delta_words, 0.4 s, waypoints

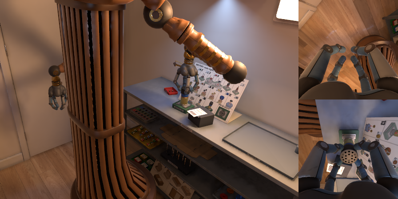R 275 639 1430, 0 100 0, 100 0 -1, 56, tips 0 -34 179, 37 0 179, 0 41 179, -38 0 179. L -628 887 1548, 0 100 0, 63 0 77, 30, tips 0 25 179, 24 0 179, 0 -25 179, -25 0 179. Base. Camera 1589, 2 45 89, 100 -5 0

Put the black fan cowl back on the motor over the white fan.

R right 0 tipaway 0 open 25t500486500i511500500m500512500r487500499 L right 0 open 1t500500501i500500500m500500500r500500500
